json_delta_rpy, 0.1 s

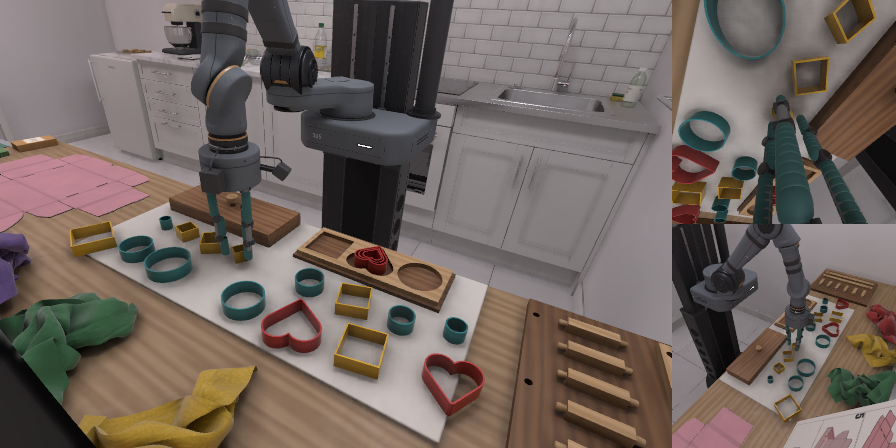R 472 -1 36, 0 1 -100, -27 -96 -1, 41. Camera 901 440 437, -76 -41 -50, -49 87 4

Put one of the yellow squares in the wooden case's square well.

{"arm": {"position": {"x": -0.1, "y": 0.0, "z": -0.3}, "grip": 0.22}}
